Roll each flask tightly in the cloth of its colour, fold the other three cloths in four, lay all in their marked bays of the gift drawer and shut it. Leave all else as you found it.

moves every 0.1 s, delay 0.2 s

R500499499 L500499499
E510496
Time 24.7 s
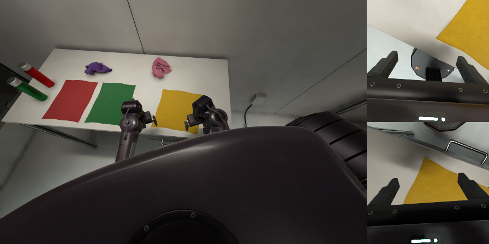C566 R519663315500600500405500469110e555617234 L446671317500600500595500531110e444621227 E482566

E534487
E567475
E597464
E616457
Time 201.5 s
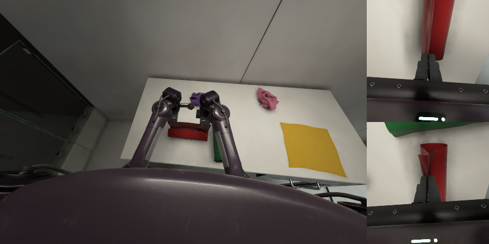C560 R527659334500600500489500401002e547621248 L488659339500600500488500401002e453621257 E505560

R498507480 L498507480
R499509480 L497509480
R499511481 L498511482
R498513483 L498513484
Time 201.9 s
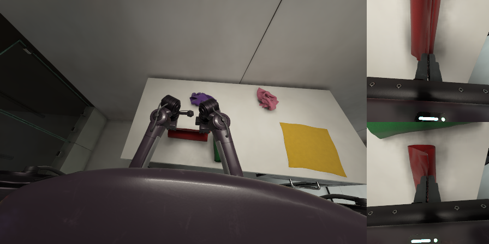C560 R526662326500600500489500401002e549622240 L487662330500600500488500401002e450622249 E505560

R499516486 L498516487
R499518489 L498518489
R499519492 L498519491
R500519494 L499518494
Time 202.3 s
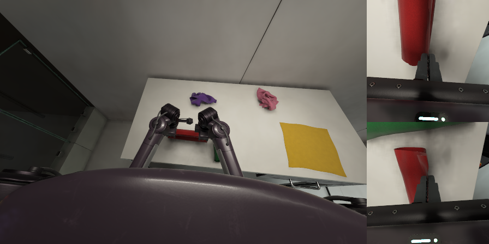C560 R525669320500600500489500401002e551623234 L486668325500600500488500401002e447623244 E505560

R500517496 L499516496
R501514499 L499514499
R501510500 L500510500
R501506500 L500505501
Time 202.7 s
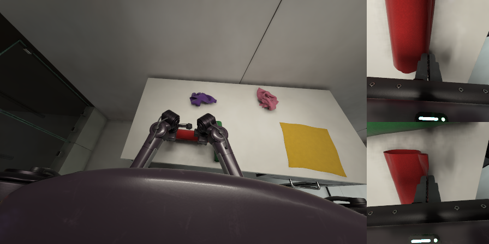C560 R525676319500600500489500401002e554623233 L486676323500600500488500401002e445623242 E505560

L499502500
hold
hold
hold
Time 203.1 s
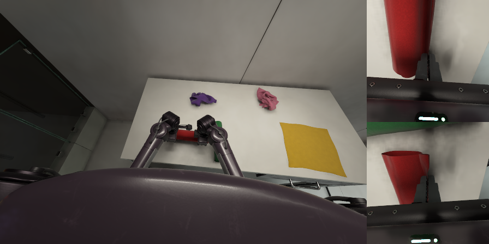C560 R525678319500600500489500401002e554623233 L486678323500600500488500401002e445623242 E505560

R500500497500500500520 L499500498500500500520
R500501495 L499501495
R500502492 L499501492
R499503489 L499502490
R498503489 L499503489
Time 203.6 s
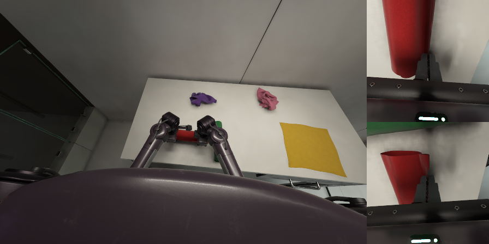C560 R525678317500600500489500401012e555623232 L485678322500600500488500401009e444623241 E505560

R499503490 L499504489
R499503489 L499503489
R498502488 L499501489
R498498489 L499498489
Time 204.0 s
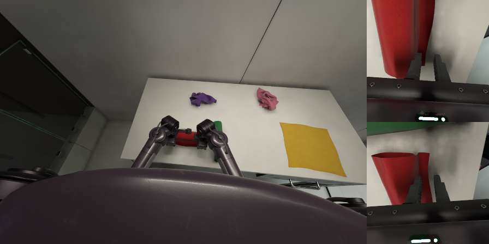C560 R525680313500600500489500401022e557623228 L485680318500600500488500401022e442623237 E505560

R499493491 L499494490
R500488493 L499488493
R500484496 L500483496
R500481500 L500481500
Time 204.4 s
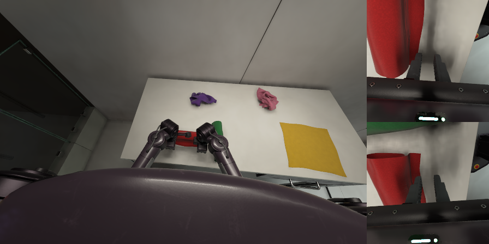C560 R524678309500600500489500401022e557623225 L484678314500600500488500401022e441622234 E505560

R500481502 L500482502
R500488502 L500488502
hold
hold
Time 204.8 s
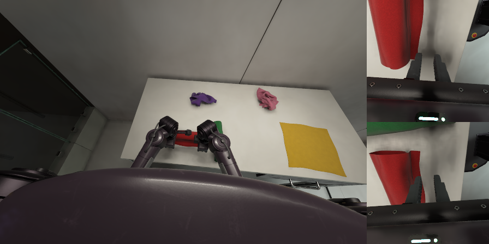C560 R524671309500600500489500401022e554623225 L485670314500600500488500401022e442622234 E505560

hold
R502499499 L502500500500500500540
R506499499501500500500 L504500502500500500540
R511499499502500500500 L507499505501499500540
R515499498502500500500 L510499508502499500540
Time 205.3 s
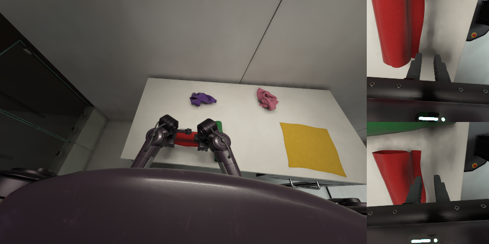C560 R525670309500600500489500401022e555622224 L485670314500600500488500401022e443623235 E505560

R520499498503500499500 L513499510502500500540
R525498499503499499500 L515499512502500500530
R527497499503499500500 L517500513502500500500
R527497499504500500500 L518500513502500499500
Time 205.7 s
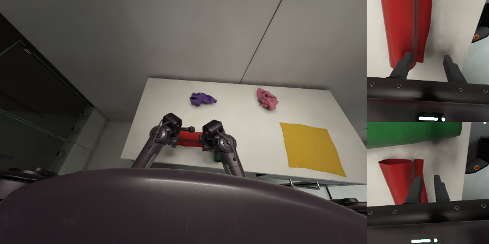C560 R533670309501600504489504401022e557622220 L490670318500600502489502401073e444623241 E505560

R527497499504500499500 L518499512
R527496500503499499500 L518500512
R527495501503500499500 L520503512
R526495502503500499500 L520505511500500500500
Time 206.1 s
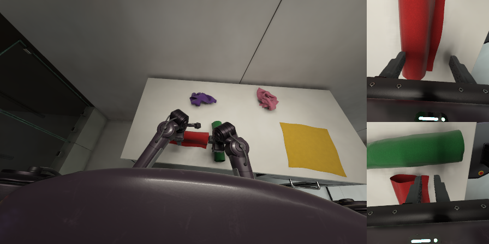C560 R545669309501600509490509401022e556621215 L498670325500600504489504401082e448623249 E505560

R527495502503500500500 L515507509
R526495502503500500500 L510509506500500500500
R523495501503500499500 L504516502
R519495501503500499500 L500521501
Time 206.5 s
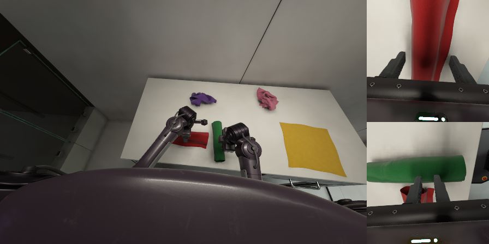C560 R557667310501599513490513401022e551620214 L505673329500600504489504401082e451621255 E505560

R514496501 L499521500
R510497501501500499500 L499517499
R506499500 L499511499
R503499499501500500500 L499506499
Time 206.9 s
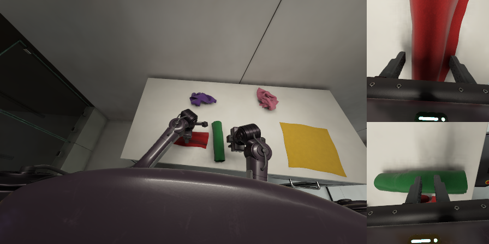C560 R565665311501599517490517402022e549620215 L506682330500600504489503401082e451621257 E505560

R501499499
hold
hold
hold
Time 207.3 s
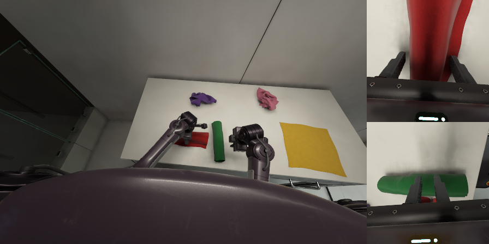C560 R567665311502598518490518402022e548620215 L506685330500600504489504401082e451621257 E505560

hold
hold
R498499499 L499500499
hold
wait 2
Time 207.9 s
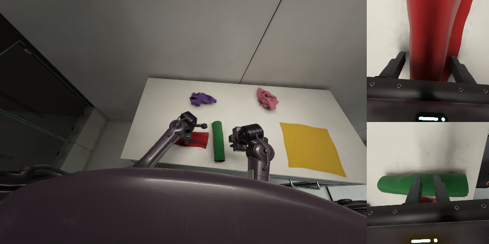C560 R566665311502598518490518402022e549620215 L506685330500600504489504401082e451621257 E505560

L499499500500500500495
hold
L500499499
L500499499500500500495
hold
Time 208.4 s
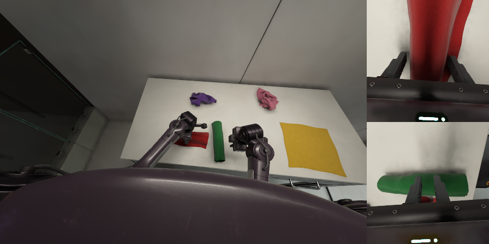C560 R566665311502598517490518402022e549620215 L506685330500600504489504401077e451621257 E505560

L499500499500500500495
hold
L499499499500500500495
hold
